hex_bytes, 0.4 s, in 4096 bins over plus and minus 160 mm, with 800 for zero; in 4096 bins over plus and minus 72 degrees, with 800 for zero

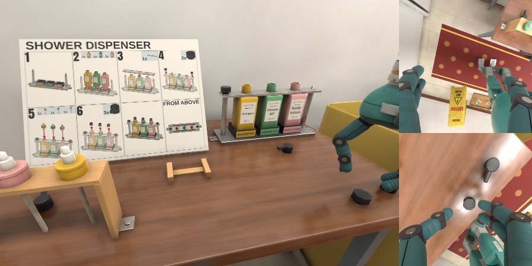R 289 201 249, -1 100 1, 77 1 -63, 40, tips 0 -29 146, 12 28 147, -12 28 147. L -445 -88 -54, 0 100 0, 89 0 45, 126, tips 0 75 145, 12 -74 147, -12 -74 147. Base. Head -27 27. Camera 264, 0 45 89, 100 0 0

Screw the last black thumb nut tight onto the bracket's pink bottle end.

7F38218467FE8077F1AEF800800800800800800800800800800800800800800800000800800800800800800800800800800800800800800
